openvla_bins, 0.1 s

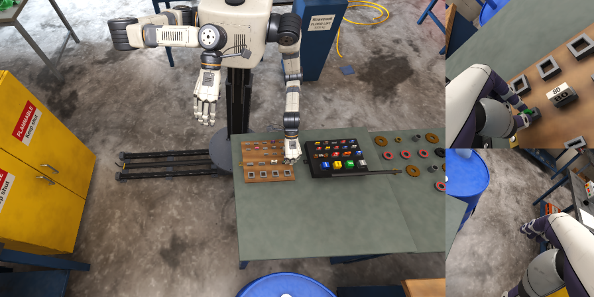R -28 -131 817, 4 50 86, -21 85 -48, 96, tips 15 -12 123, 21 106 124, 4 106 125, -13 107 122, -28 104 102. L 319 61 1223, 4 54 84, -9 -84 54, 0, tips 15 -38 125, 16 -55 126, 7 -44 74, -10 -41 66, -21 -39 60. Base. Camera 2019, -4 -50 -86

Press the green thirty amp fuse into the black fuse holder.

128 128 128 128 128 128 255 128 128 128 128 128 128 128 128 128 128 128 128 128 128 128 128 128 128 128 128 128 0 128 124 126 129 131 126 128 128 127 128 128 127 129 128 127 128 128 128
